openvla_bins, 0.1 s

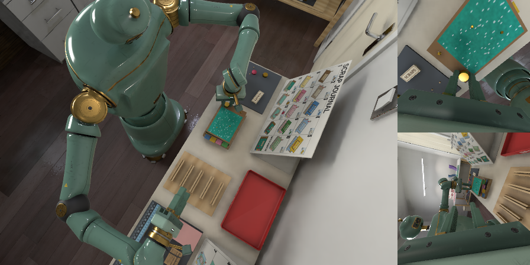R -46 193 671, 46 -75 47, 25 61 75, 30. L 124 -125 929, 0 31 95, -100 3 -1, 24. Base. Camera 920, 0 -31 -95

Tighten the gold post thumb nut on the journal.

128 128 128 128 128 128 69 128 128 128 128 128 127 0 128 128 128
